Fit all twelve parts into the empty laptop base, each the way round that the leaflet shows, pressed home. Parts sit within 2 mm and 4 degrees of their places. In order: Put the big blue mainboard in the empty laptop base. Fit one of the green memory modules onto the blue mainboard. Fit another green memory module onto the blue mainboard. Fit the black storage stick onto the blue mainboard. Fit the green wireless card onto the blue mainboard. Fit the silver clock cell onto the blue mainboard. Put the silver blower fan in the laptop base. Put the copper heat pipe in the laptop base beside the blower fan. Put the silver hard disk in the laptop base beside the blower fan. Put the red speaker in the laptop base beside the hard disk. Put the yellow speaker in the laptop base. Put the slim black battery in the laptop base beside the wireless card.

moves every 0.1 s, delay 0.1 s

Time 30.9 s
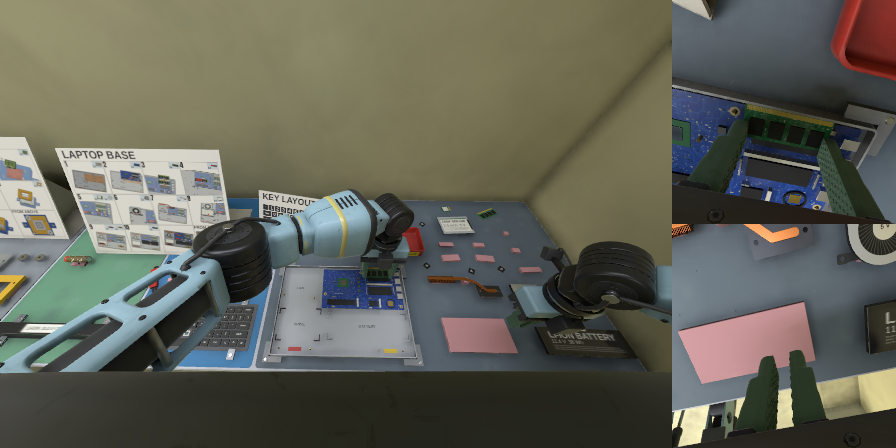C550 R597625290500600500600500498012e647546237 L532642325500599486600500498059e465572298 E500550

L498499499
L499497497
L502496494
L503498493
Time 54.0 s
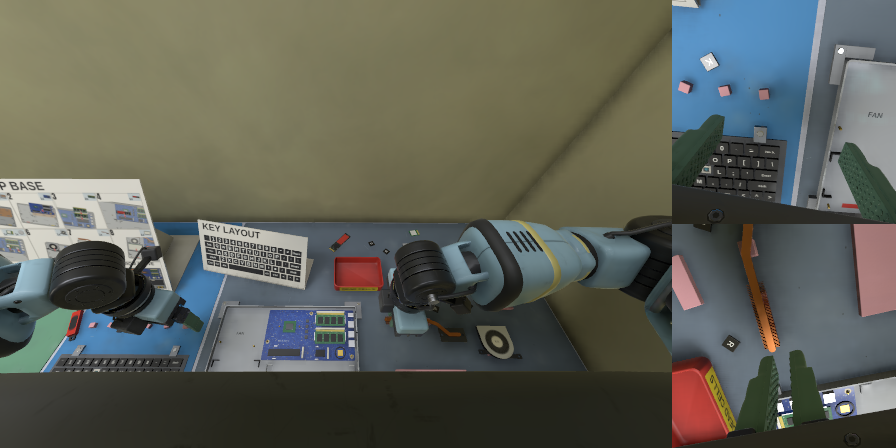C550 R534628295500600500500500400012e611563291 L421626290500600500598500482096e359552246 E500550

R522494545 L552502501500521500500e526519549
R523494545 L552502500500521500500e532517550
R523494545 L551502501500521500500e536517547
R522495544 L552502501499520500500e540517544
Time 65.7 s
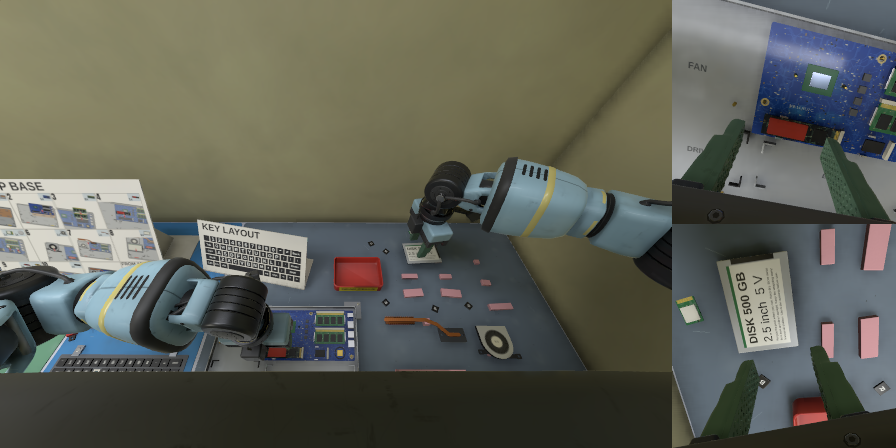C550 R556626339500600501519501402048e614556290 L467632282502600500600498500064e390579281 E500550

R506504518503468498500 L458493523500499500500
R506504519503468498500 L457493523
R506505520502468498500 L458493523
R506505519502467498500e494497505 L458493523
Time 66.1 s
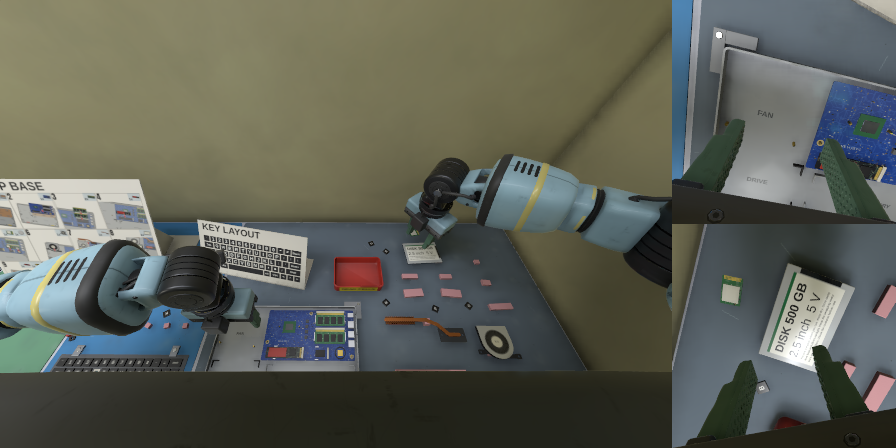C550 R558628348502600506563503422048e612556292 L449629292502600500600498500064e375569271 E500550

R506505519502467498500 L457493523
R506504519503468498500 L457493523500500501500e484480481
R505505518503468498500 L458493523
R506505518502467498500 L458493523
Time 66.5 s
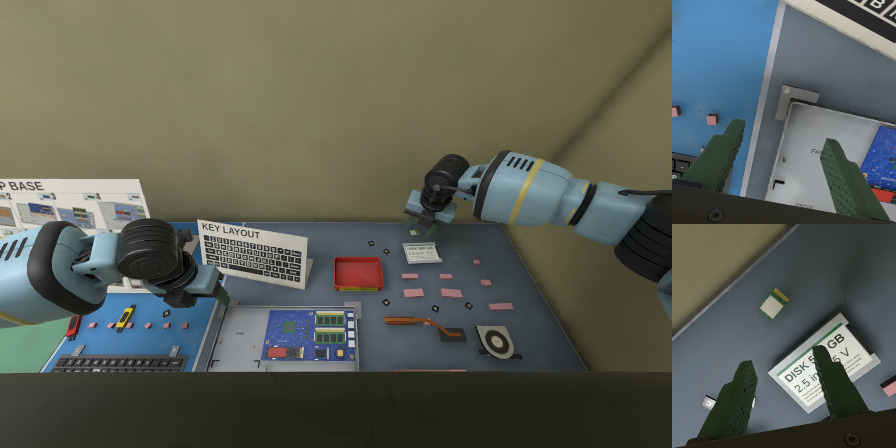C550 R561630356501599510592503462048e609555294 L430626303501600500600499500064e366560261 E500550

R506505518502468498500 L458493523
R505506518502470498500 L461493522
R504508516502474499500 L466495519
R502511510501483499500 L477501512
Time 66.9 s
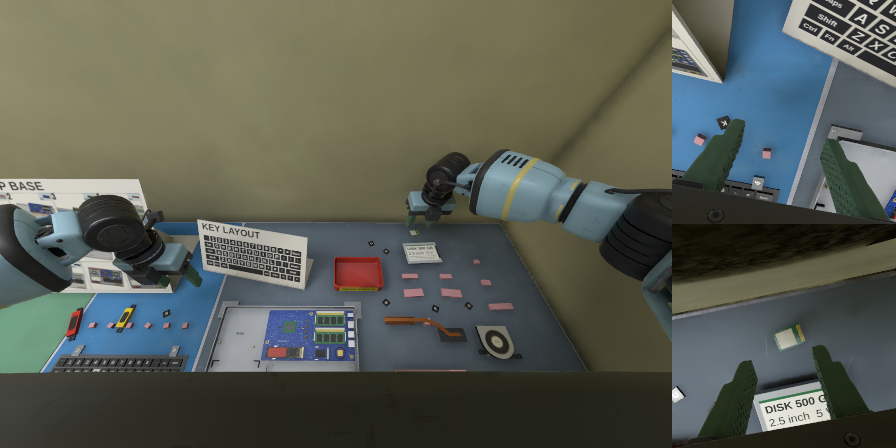C550 R563633364498599513600501508048e606557295 L412623312500600500600500500064e362555255 E500550

R501513505501493499500 L488506506500500501500
R500509501501498500500 L496506502
hold
hold
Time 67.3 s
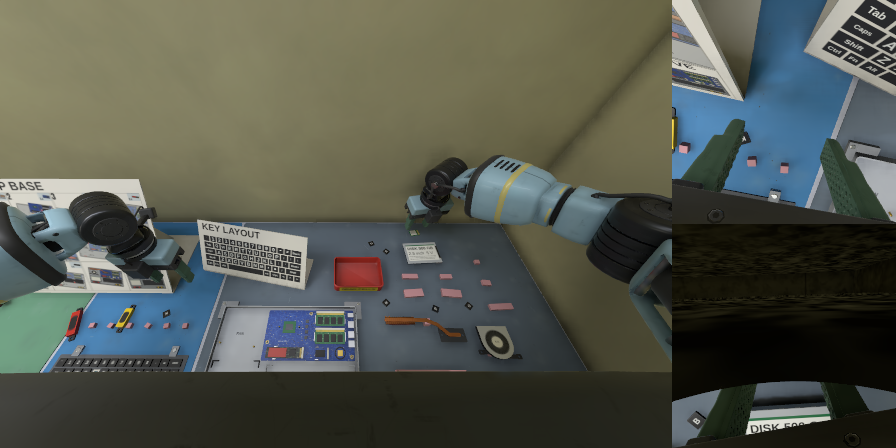C550 R564637366497599514598500519048e604559296 L407625315500600500600500500064e362555254 E500550

L500500500
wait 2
R500504501500500500474
R500509501
R499513501500501499500
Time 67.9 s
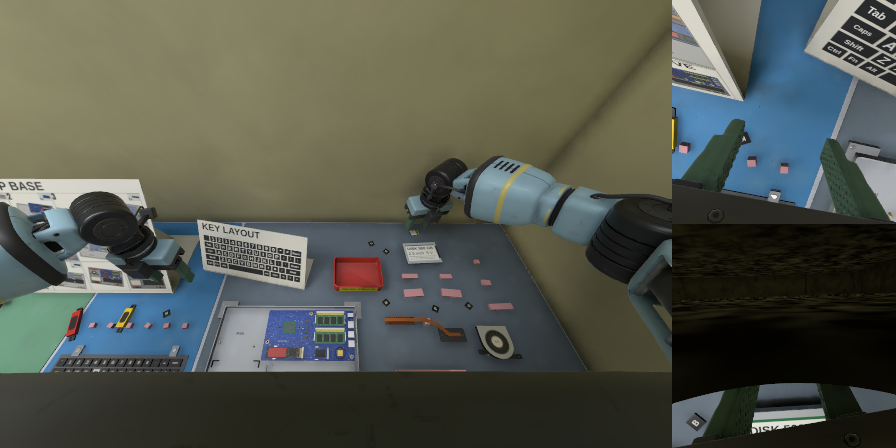C550 R564638366497599514598500519035e604559296 L407625315500600500600500500064e362555254 E500550

R499513501
R499511501
R500508502
R500506502
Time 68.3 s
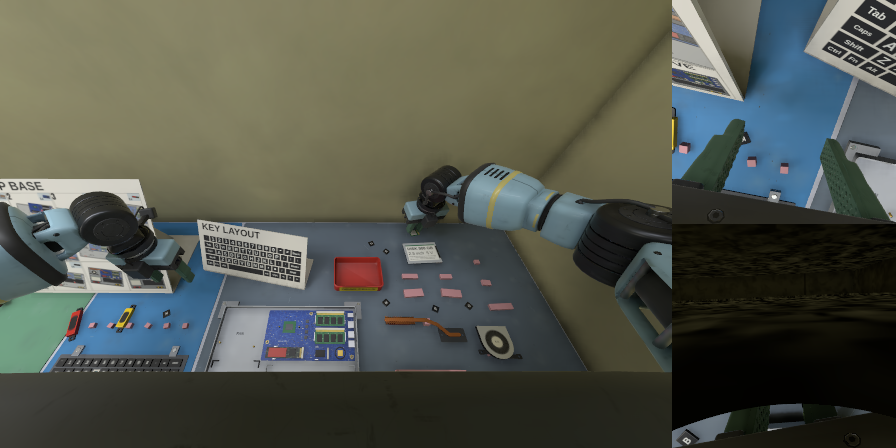C550 R563643367498599514598500518022e602562296 L407625315500600500600500500064e362555254 E500550

R500505500
R500503500
hold
hold
R500502500499500500493
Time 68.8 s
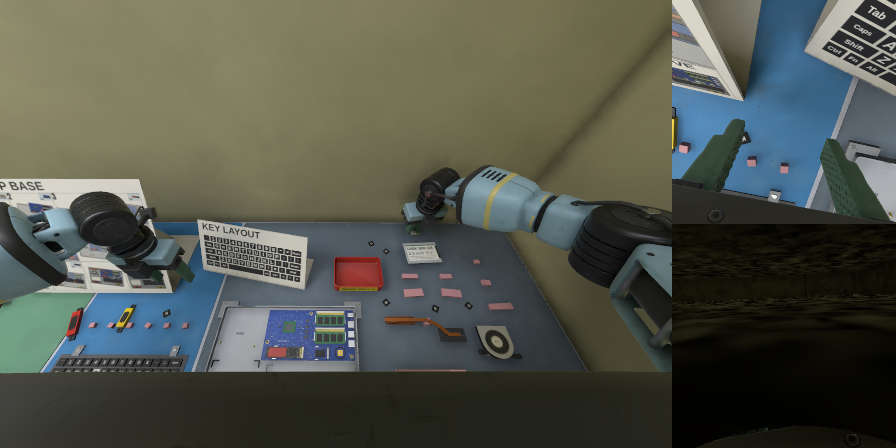C550 R563644367498599514598500518022e601563297 L407625315500600500600500500064e362555254 E500550

hold
hold
hold
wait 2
R500494498
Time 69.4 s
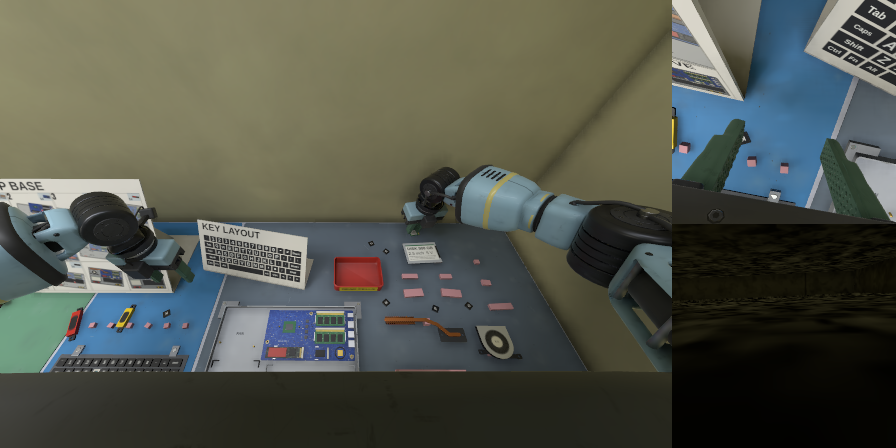C550 R563644367498599513598500518017e600563297 L407625315500600500600500500064e362555254 E500550

R498484495
R491473489
R484469481500501500500
R475479470500502500500
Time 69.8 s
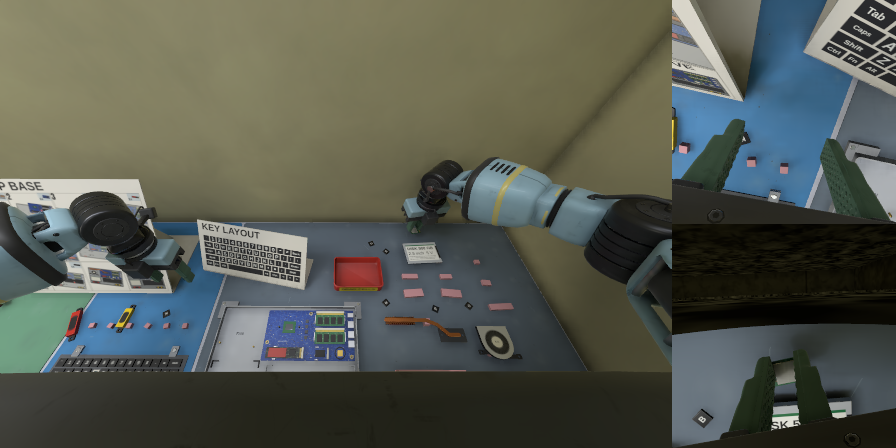C550 R560636363498599513598500518017e604560296 L407625315500600500600500500064e362555254 E500550

R468493462500502500500
R465500458500502500500e502497499
R464500458500503500500e498498502
R464500458499503500500e494501503
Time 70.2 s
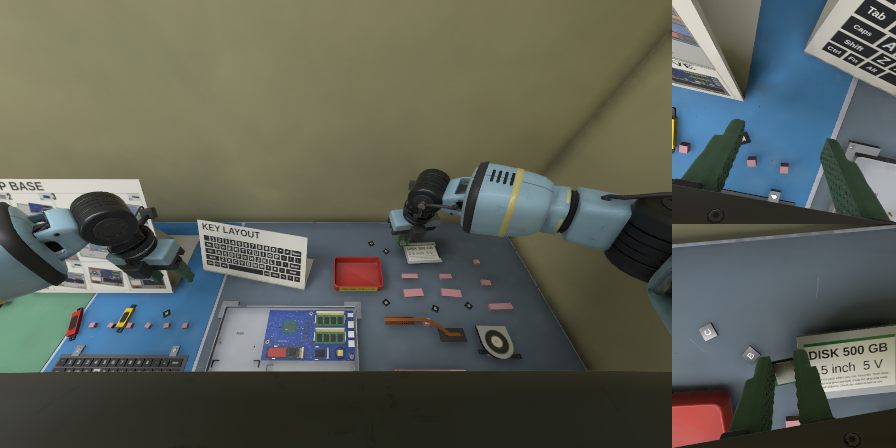C550 R547632347499599514599499514017e607556295 L407625315500600500600500500064e362555254 E500550

R465501457499503500500e491504504
R465499458500503501500
R465501457
R464500459500502500500
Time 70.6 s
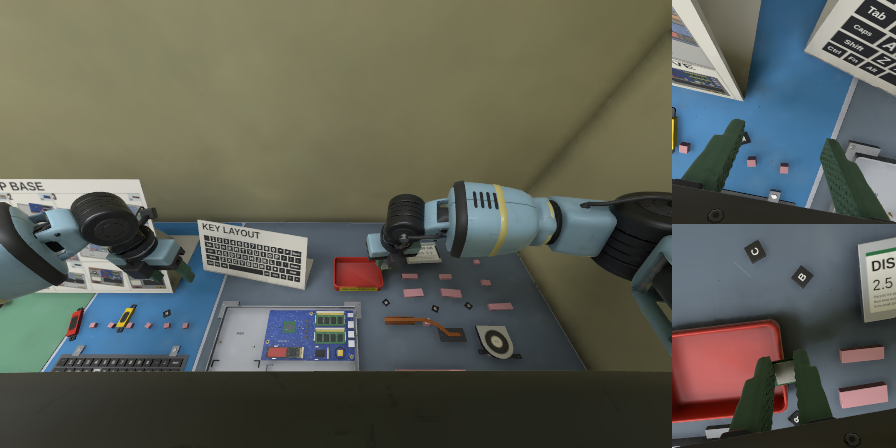C550 R529632325499599514600500510017e602558297 L407625315500600500600500500064e362555254 E500550

R464501458499503500500
R464500458499503500500
R465500458500503500500
R465500458500503500500
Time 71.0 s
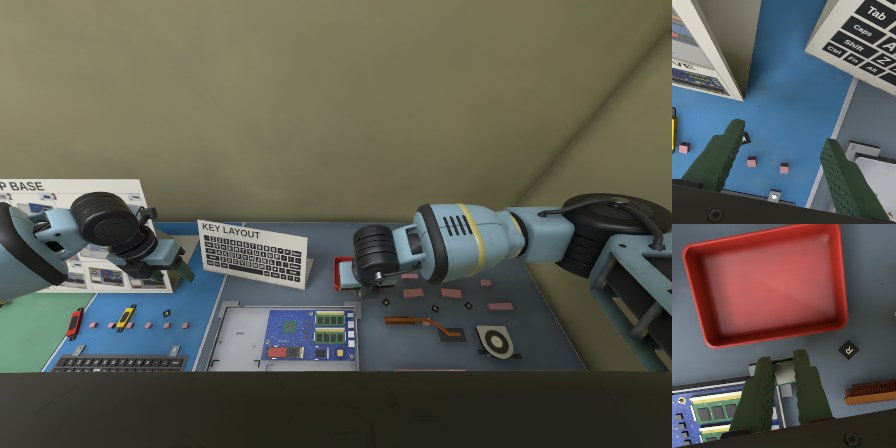C550 R515632309500599514600500506017e593562300 L407625315499600500600501500064e362555254 E500550

R465500458500502501500
R465500458500502501500
R466502459500502500500
R471508465499502500500
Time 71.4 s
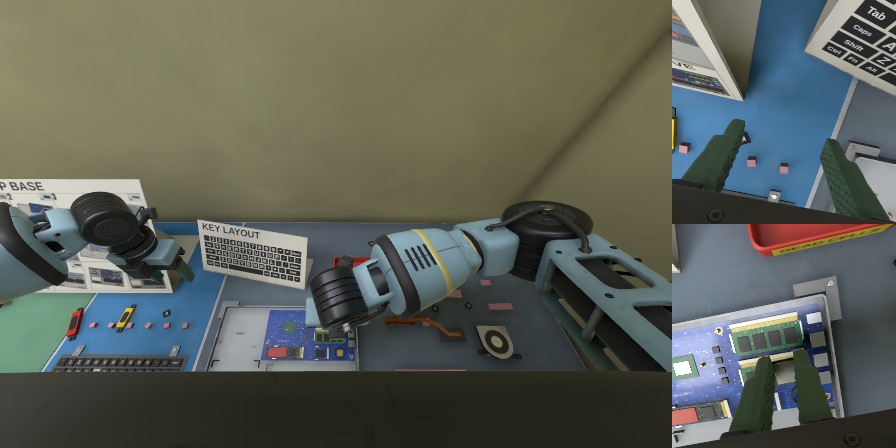C550 R500633290499599514600500502017e577568303 L407625315499600500600501500064e362555254 E500550

R478514474499502500500
R488518486500501500500
R495517495
R499510500
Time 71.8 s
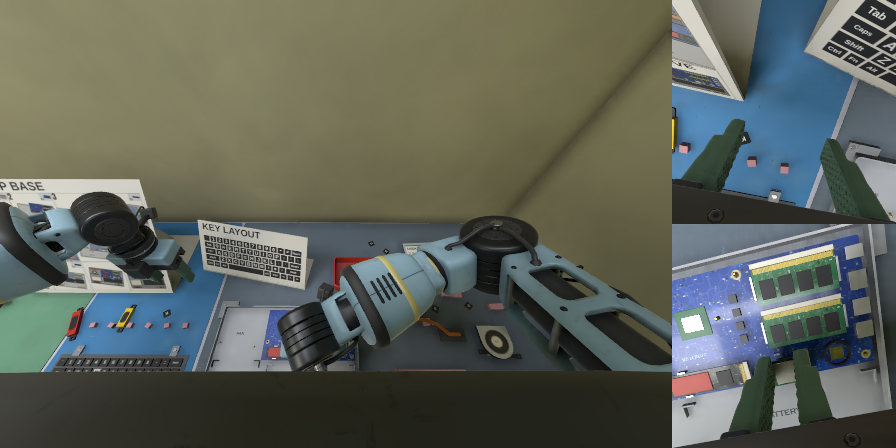C550 R492639281500599514600500500017e564575301 L407625315500600500600500500064e362555254 E500550

R500503500
hold
hold
hold
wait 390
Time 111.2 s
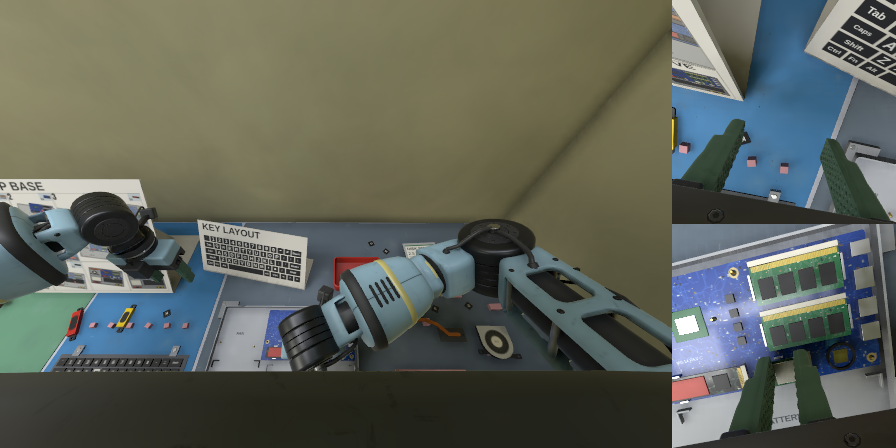C550 R492641281500599514600500500017e564576301 L407625315500600500600500500064e362555254 E500550

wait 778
R500503500
R500505500
R500504500
R500503500
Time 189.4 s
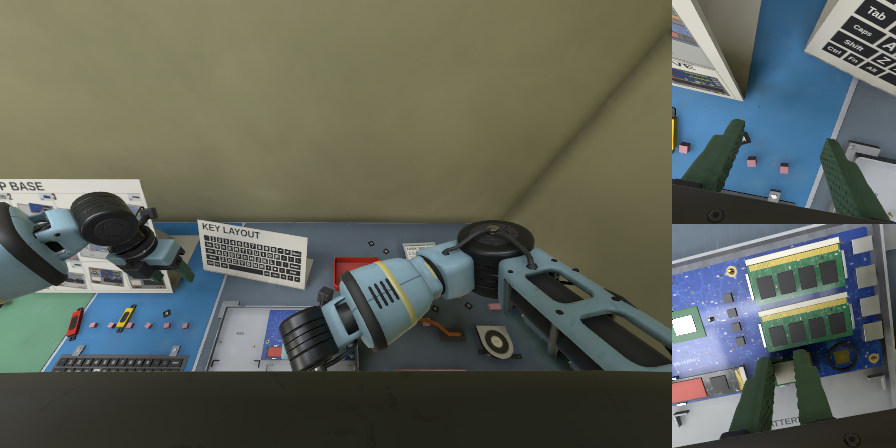C550 R492642281500599514600500500017e564576300 L407625315500600500600500500064e362555254 E500550

hold
hold
R500501500500500500504
hold
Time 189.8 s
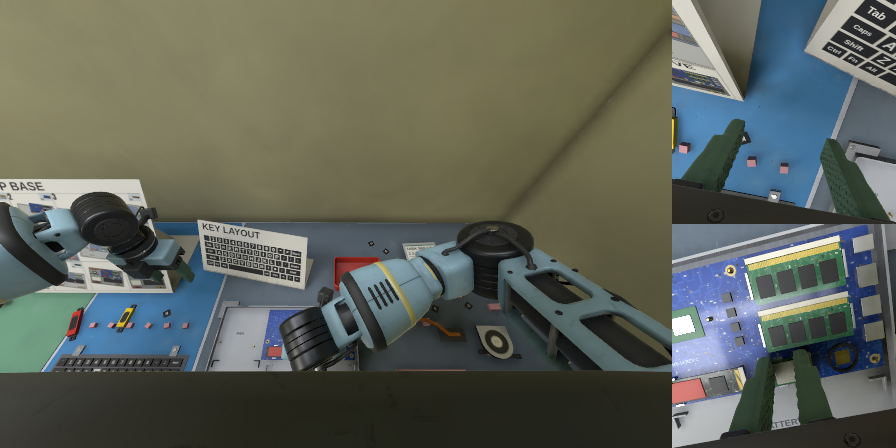C550 R492642281500599514600500500021e564577300 L407625315500600500600500500064e362555254 E500550

hold
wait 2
R500498500
R500495500
hold
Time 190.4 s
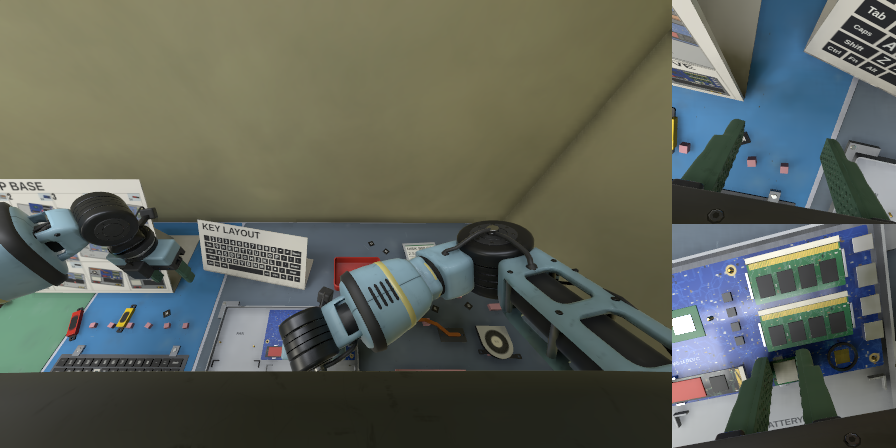C550 R492642281500599514600500500021e564577300 L407625315500600500600500500064e362555254 E500550

R500498500
hold
hold
R500500500500500500491
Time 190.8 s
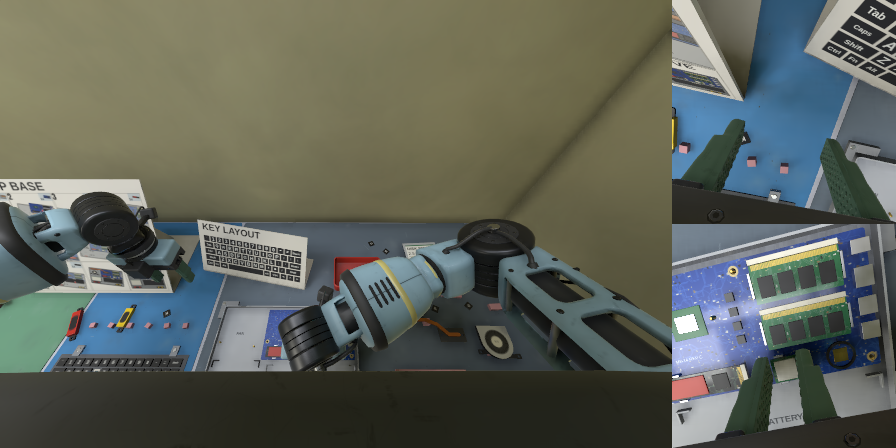C550 R492641281500599514600500500021e564576301 L407625315500600500600500500064e362555254 E500550

hold
hold
hold
hold
R500501499497500500500
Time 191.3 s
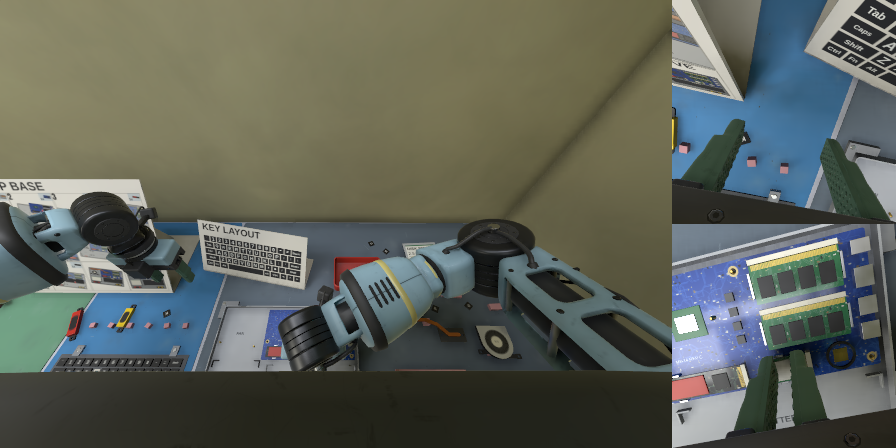C550 R492641281500599514600500500012e564576301 L407625315500600500600500500064e362555254 E500550

R500501497495500500500
R501501496493500500500
R500502497492501500500
R500503498493500500500
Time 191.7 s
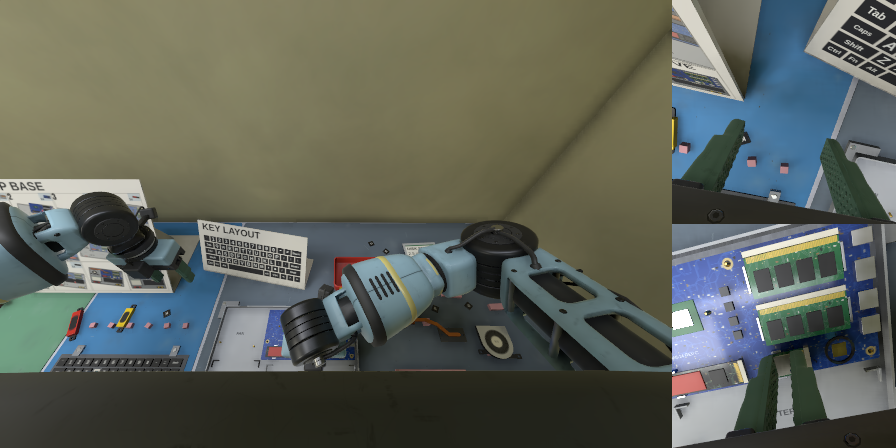C550 R492641279500600504600500499012e565577300 L407625315500600500600500500064e362555254 E500550

R500503498496500500500
R500506499
R500508499
R500512499
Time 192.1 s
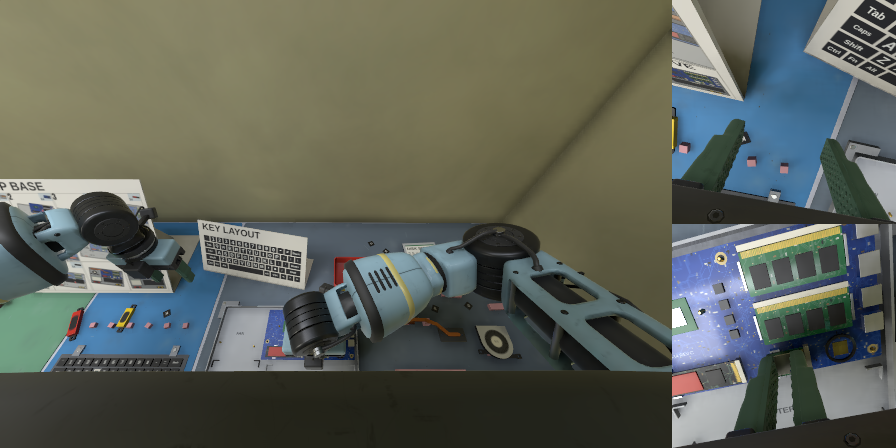C550 R492642279500600501600500499012e566577300 L407625315499600500600501500064e362555254 E500550

R500515499
R500515499499500500500
R500514499
R500510499
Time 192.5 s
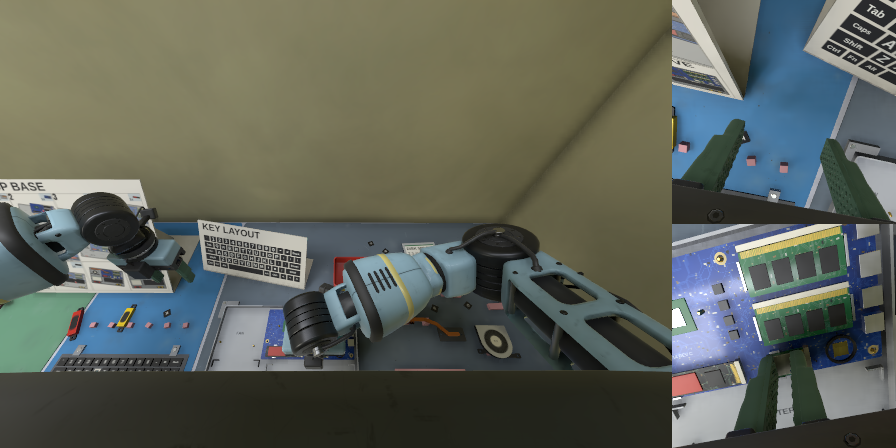C550 R492643279500600500600500500012e565578300 L407625315499600500600501500064e362555254 E500550

R500504499
R500497499
R500489499
R499483500
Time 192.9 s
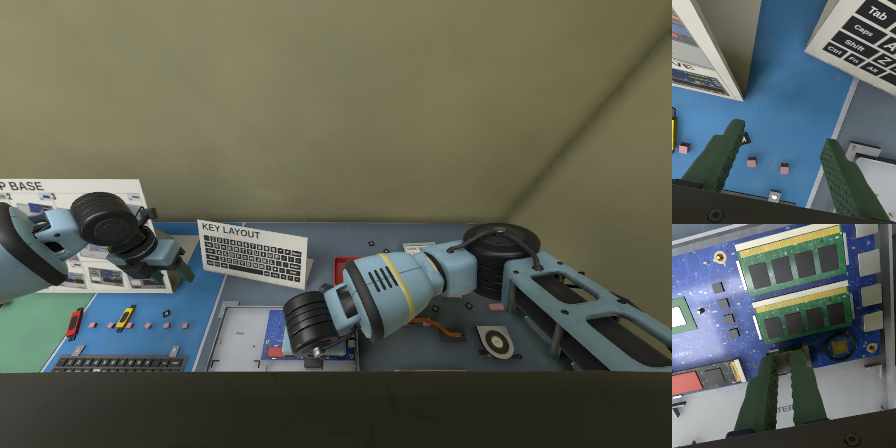C550 R492640279500600500600500500012e566577300 L407625315500600500600500500064e362555254 E500550

R500484501 L500500500
R500491500
R500497500
hold
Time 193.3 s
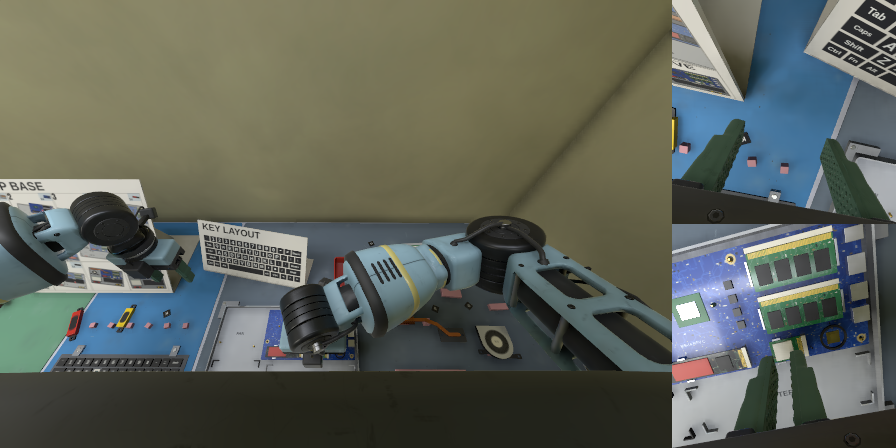C550 R492636279500600500600500499012e566574301 L407625315500600500600500500064e362555254 E500550

hold
R500496500
R500492500
R500490500
R500491500
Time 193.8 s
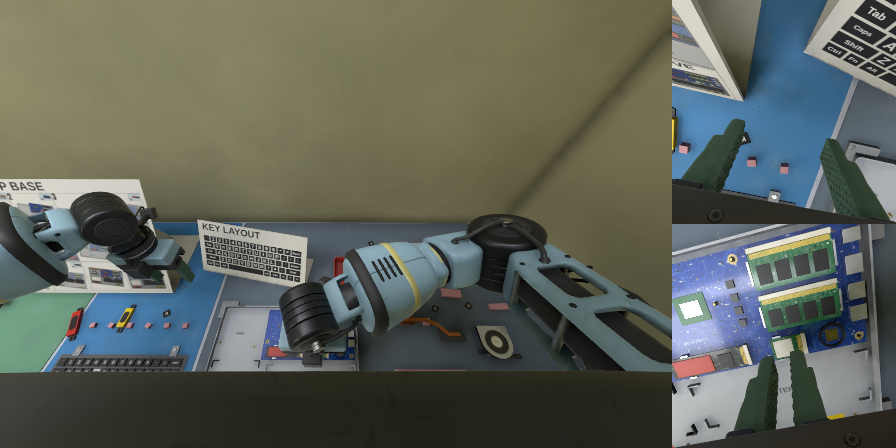C550 R492634279500600500600500500012e566573302 L407625315500600500600500500064e362555254 E500550

R500494500
hold
hold
hold
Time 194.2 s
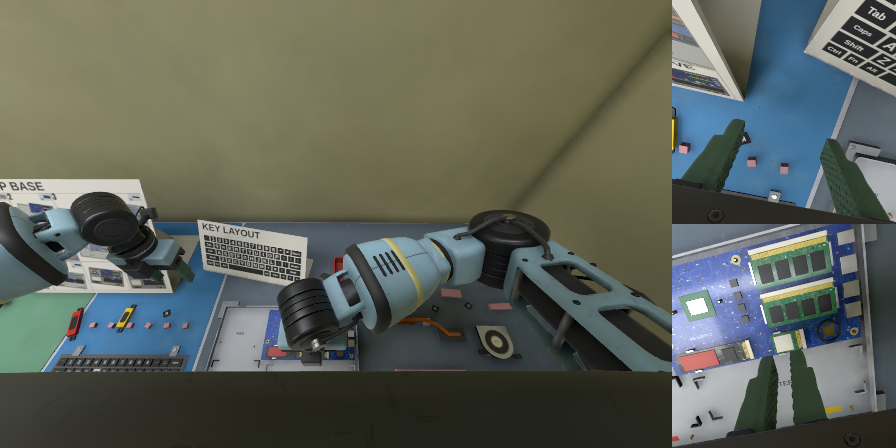C550 R492631279500600500600500500012e566572302 L407625315500600500600500500064e362555254 E500550

B498498500
B494492499
B490483499
B487478498
B487479498
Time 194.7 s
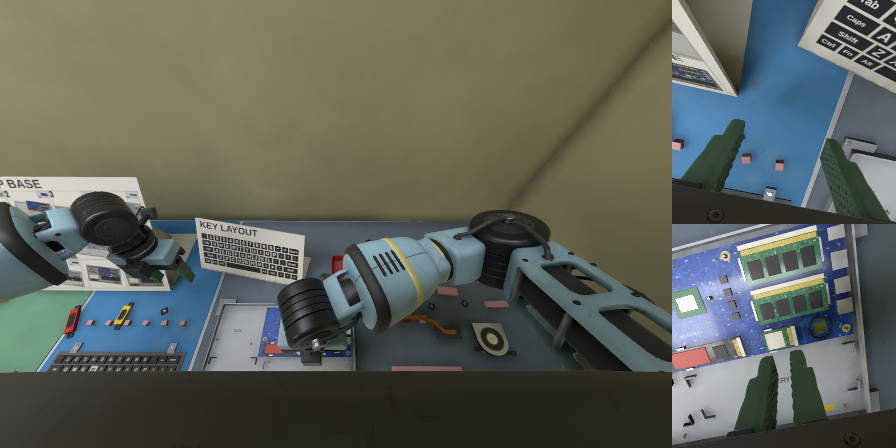C550 R492631279500600500600500499012e567572302 L408626315500600500600500500064e363555254 E500550

B490485499
hold
hold
hold
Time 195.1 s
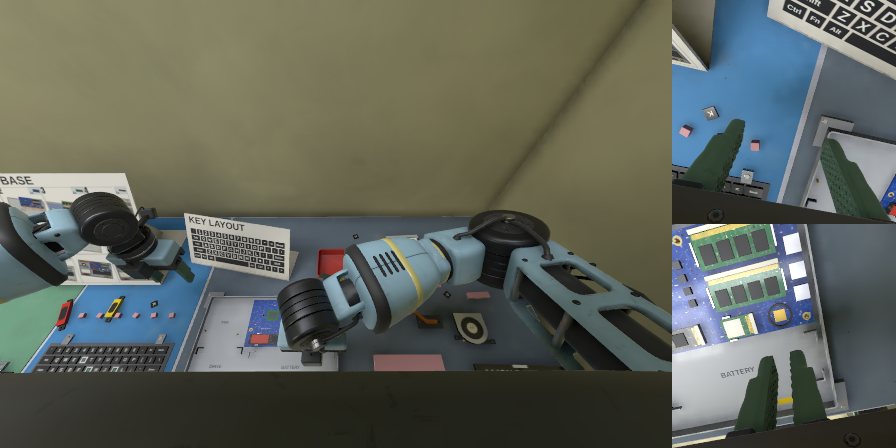C550 R492631279500600500600500500012e565572303 L407625315499600501600501500064e361555254 E500550

hold
R501500499
hold
hold
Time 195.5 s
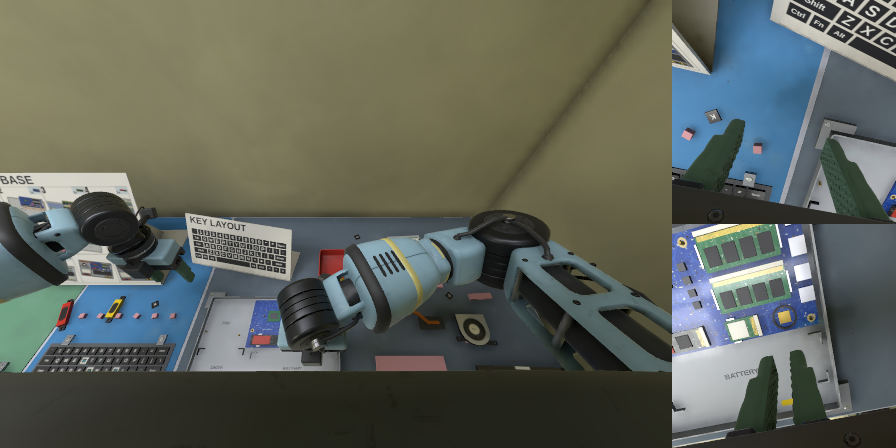C550 R492631279500600500600500500012e566572302 L407625315499600500600501500064e362555254 E500550

L500499500500500500474
R502496501500504500500 L500493501
R504492502500509500500 L500484502
R508494506500518500500 L500472504
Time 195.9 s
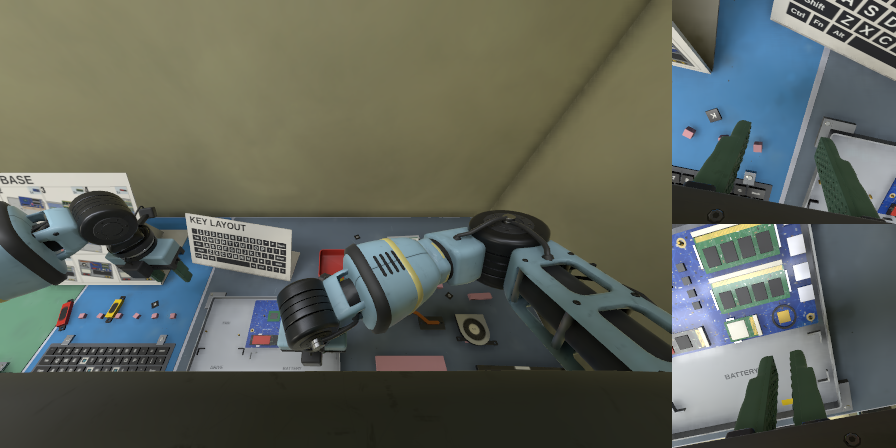C550 R492631279500600500600500497012e566572302 L407624315499600500600501500047e362555254 E500550

R512497509500527500500 L500463509
R514498509500532500500 L501464521500502500500
R515499510500534500500 L503471534501504499500
R516499511500535500500 L504484544501506499500
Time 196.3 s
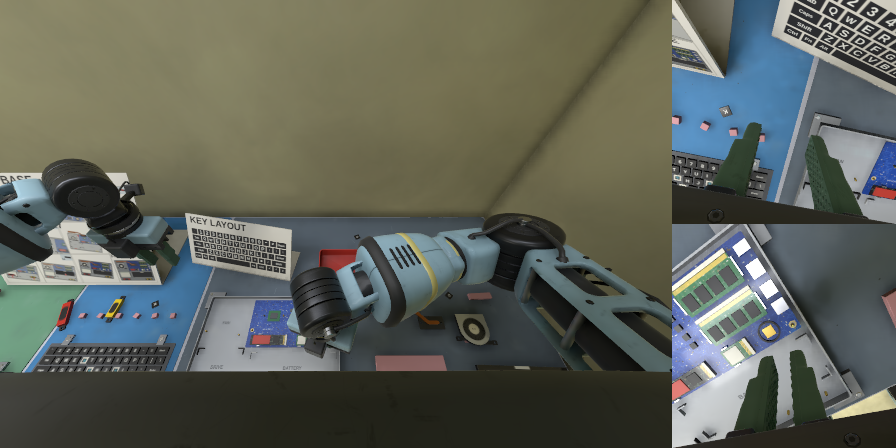C550 R497629282500600500592500461012e572574301 L407610321499600501600501499038e363552257 E500550

R515498511500536500500 L505495550501507500500e521502537
R515498511500536500500 L505500552502507500500e524500538
R515499510500535500500 L503500552502508500500
R515499510500535499500 L497500551502508500500
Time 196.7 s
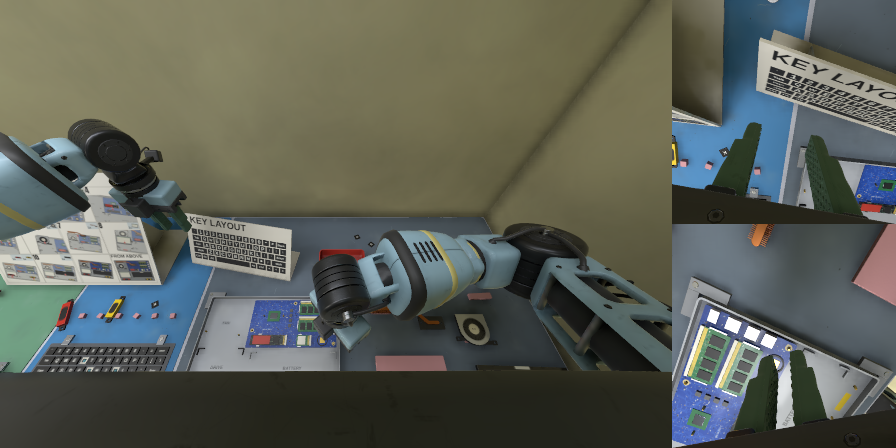C550 R505628287499600500552500415012e582577298 L410605344501600503599499488038e374553276 E500550

R515498511500535499500 L490501549503507500500
R515498510500535500500 L482504544503507500500
R516498510501536500500 L478507537503506500500
R515499510501536500500 L482515526502504501500
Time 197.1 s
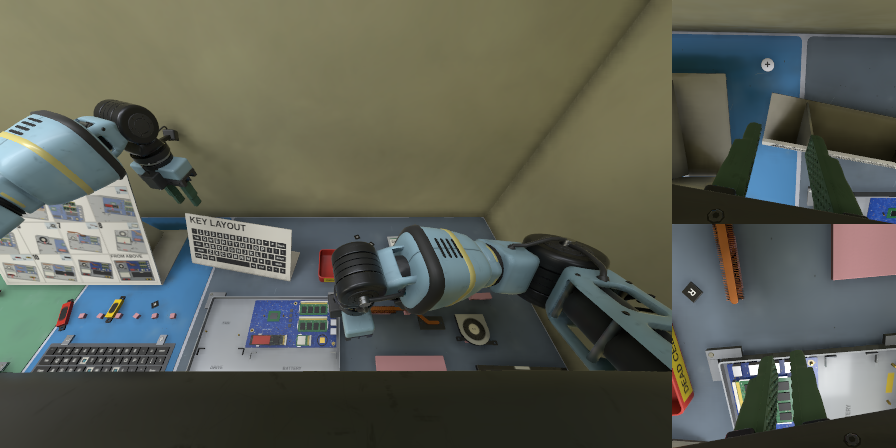C550 R510627292500600500508500400012e587579295 L406606362502600504597499478038e383553285 E500550

R515499510500535500500 L488524516501503501500
R515498510500535500500 L493530508
R515498511500535500500 L497531503
R515499510500535500500e513498495 L499532500
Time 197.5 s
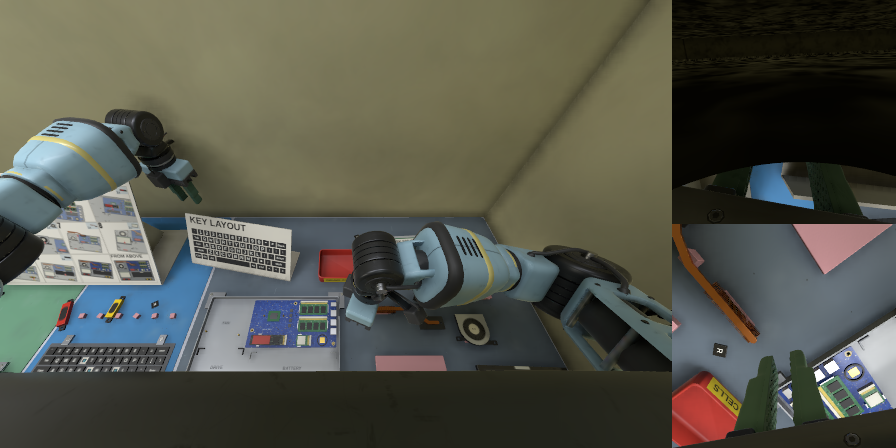C550 R517626296500600500454500411012e594582292 L400615371502600506596499473038e391556290 E500550

R516499511500535499500e514492498 L500532500
R515498511500535500500e513495496 L500531500501500500500
R515498511500536500500 L499530500
R515498510500536500500 L499525500
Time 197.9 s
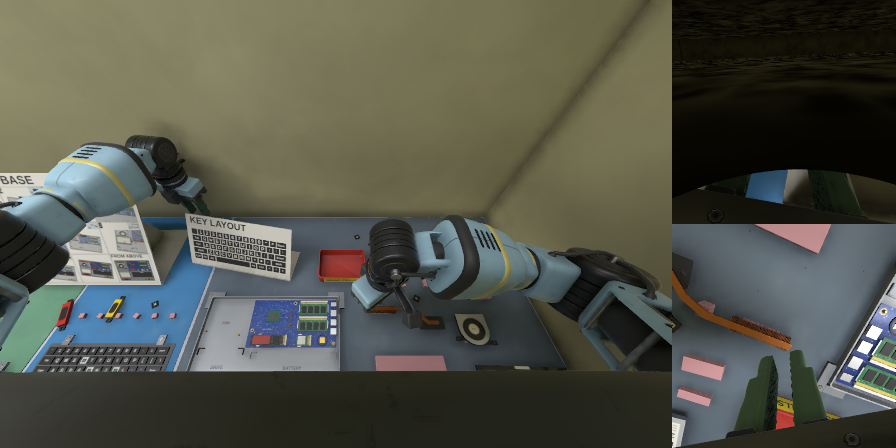C550 R524626301500600500415500447012e600581289 L400629371502600506596500473038e393562291 E500550

R515498510500535500500 L500518501
R515499510500535499500 L500509500
R515499510500535499500e509500494 L501503500
R515498510501535500500e513491497
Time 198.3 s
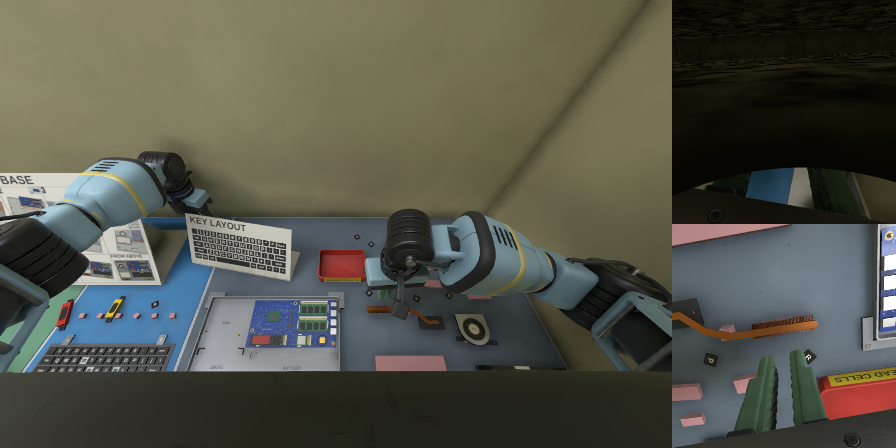C550 R530625306500600500400500499012e604582286 L400638371502600506596500473038e396566291 E500550

R515498511501535500500e513491497 L500500500
R516498511500535500500
R515498510500536500500
R515498510500536500500
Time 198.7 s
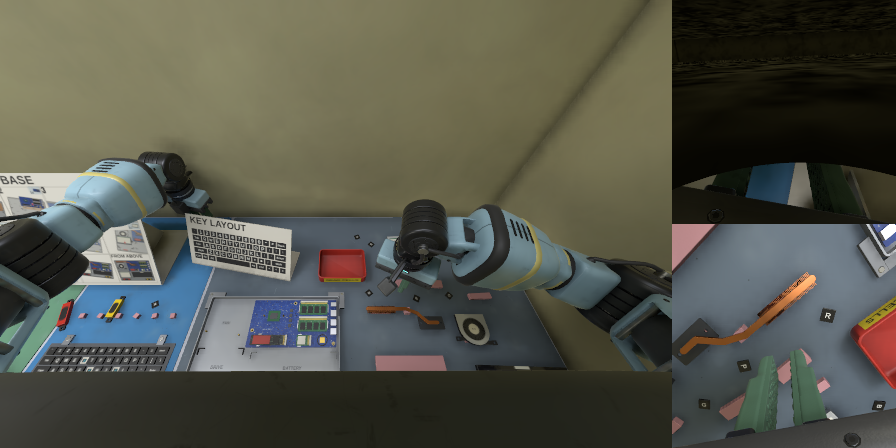C550 R537624310500600500414500551012e609580284 L400638371502600507596500473038e396566292 E500550

R515499510500535500500
R515499511500535500500
R515498510500535500500
R515498510500533500500
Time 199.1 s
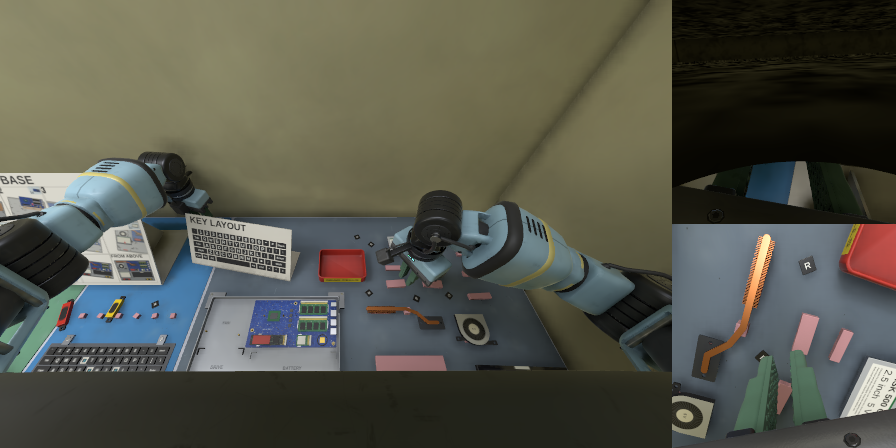C550 R545623316499600500460500592012e613582280 L400638371502600507596500473038e396566291 E500550

R513500509500530499500
R509504506500521499500
R505507503500512500500
R502506501
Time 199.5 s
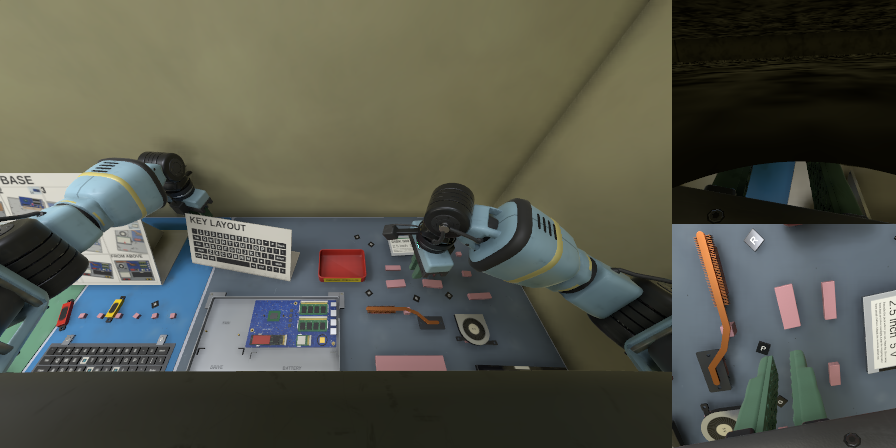C550 R549624319500600500495500600012e614583278 L400638371502600507596500473038e396566291 E500550

hold
hold
R500500500 L501505502500501500490
L502510503500503500500
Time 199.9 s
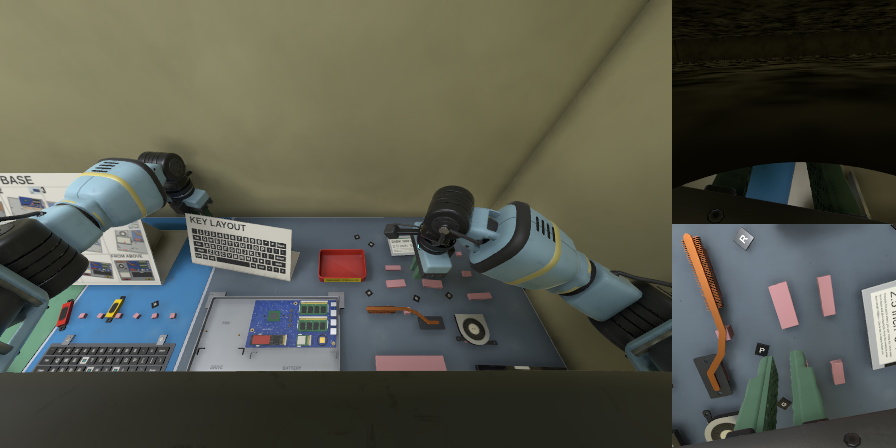C550 R550625319500600500500500600012e614583278 L400638371502600507596500473038e396566292 E500550

L503514504500504500500
L503514504500503500500
L502512502500502501500
L501509501
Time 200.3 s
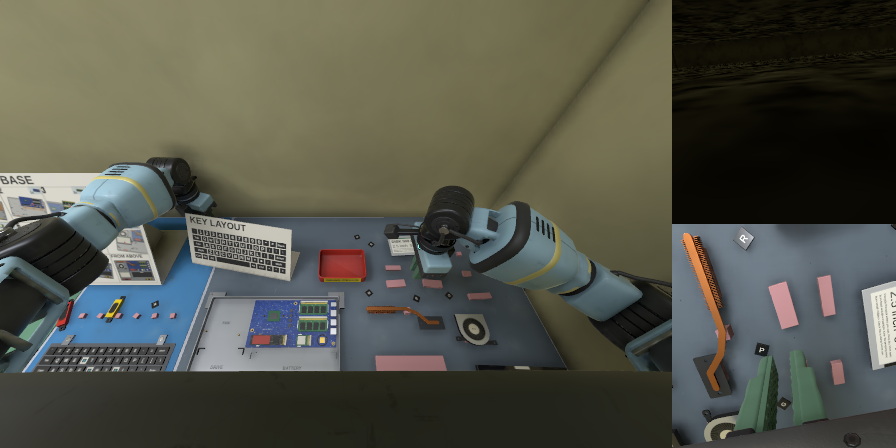C550 R550625319500600500499500600012e614583278 L401643372503600506595499469028e402568294 E500550

L500508501
L500506501
hold
hold
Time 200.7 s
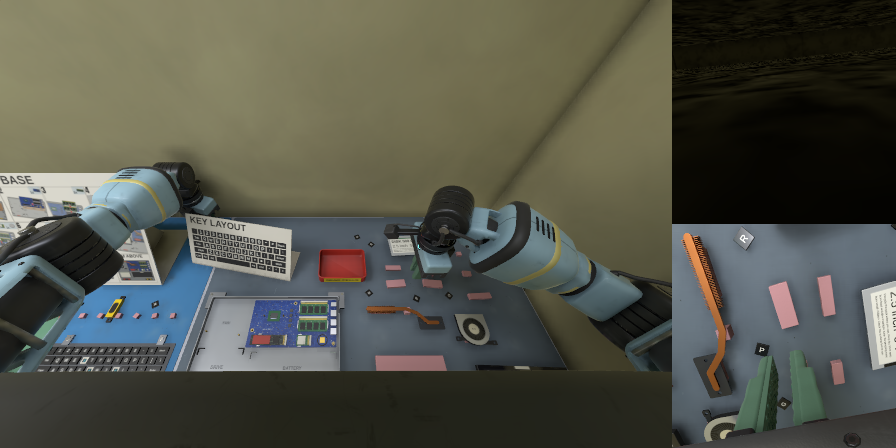C550 R550625319500600500499500600012e614583278 L401646373502600506595500468028e405570295 E500550

hold
L500501500
L499500500
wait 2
L500500500500500500488
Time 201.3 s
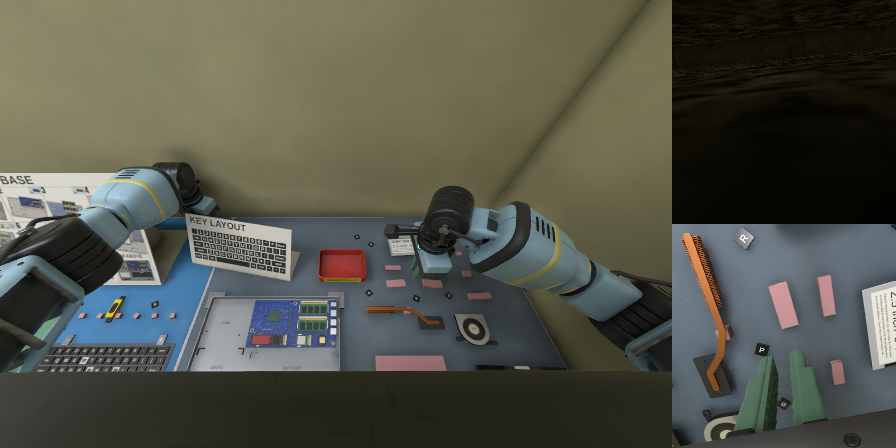C550 R550625319500600500499500600012e614583278 L401646373502600506595500468028e405569295 E500550

hold
hold
hold
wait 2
L500492500
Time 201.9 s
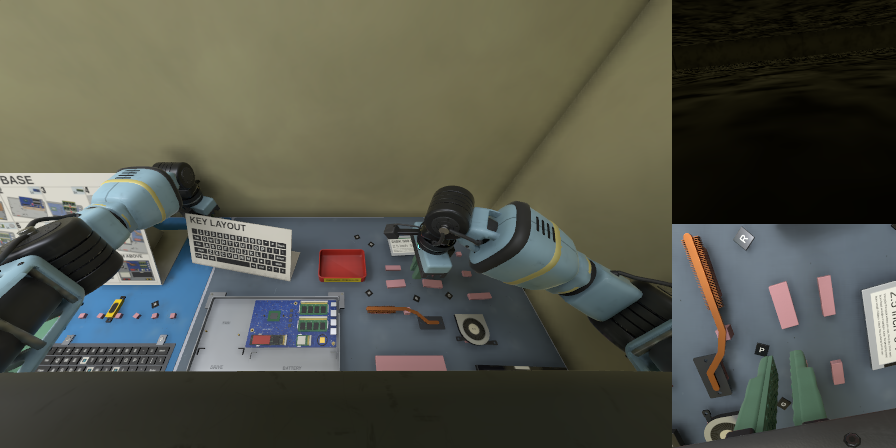C550 R550625319500600500499500600012e614583278 L401646373502600506595500468019e405570295 E500550

L500483499
L501469498e478484494
L503459497
L503451497
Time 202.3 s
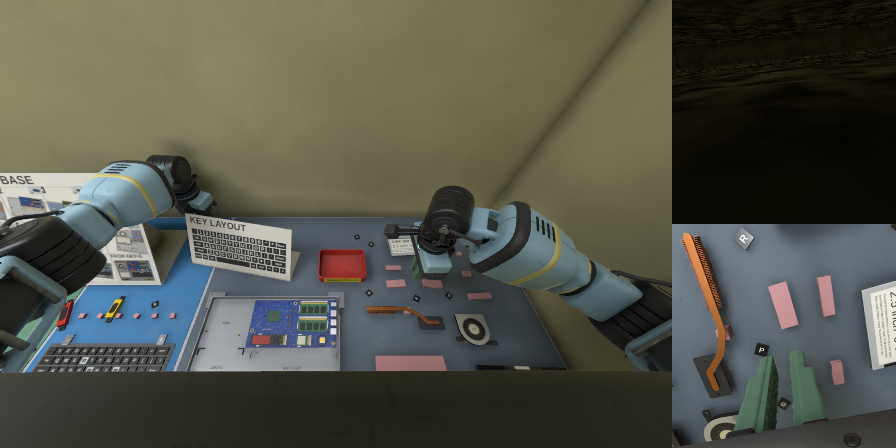C550 R550625319500600500499500600012e614583278 L402639372502600506595501468019e399566293 E500550

L504449497
L505448495
L507451491
L513465479499498500500e479485486
